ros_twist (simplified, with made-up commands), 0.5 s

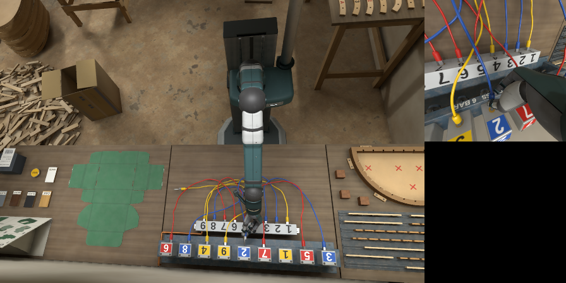R 749 -46 152, 74 -51 -44, 2 67 -75, 0, tips 13 37 124, 15 60 127, 7 45 63. Base. Camera 811 -19 1388, -37 -14 -92, -2 99 -14

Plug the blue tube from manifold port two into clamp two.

twist: {linear: {x: 0.024, y: -0.003, z: 0.001}, angular: {x: 0.00, y: 0.00, z: 0.00}}
gripper: {position: 0.000}
thumb: {thumb_x: 0.000, thumb_y: 0.000, thumb_z: 0.000}
index: {index_x: 0.001, index_y: -0.002, index_z: -0.002}
middle: {middle_x: 0.000, middle_y: 0.000, middle_z: 0.000}
cmd_vel: {linear: {x: 0.000, y: 0.000}, angular: {z: 0.000}}
